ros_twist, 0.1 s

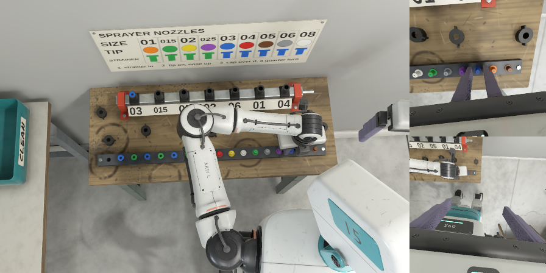R 300 -100 494, 0 0 -100, 0 -100 0, 128. L 369 37 35, -1 0 -100, 20 -98 0, 26. Base. Camera 46 279 1399, 25 2 -97, 6 -100 -1

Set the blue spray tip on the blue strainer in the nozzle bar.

right_twist: {linear: {x: 0.000, y: 0.000, z: 0.000}, angular: {x: 0.00, y: 0.00, z: 0.00}}
right_gripper: {position: 0.128}
left_twist: {linear: {x: 0.000, y: 0.000, z: 0.000}, angular: {x: 0.00, y: 0.00, z: 0.00}}
left_gripper: {position: 0.007}
cmd_vel: {linear: {x: 0.000, y: 0.000}, angular: {z: 0.00}}
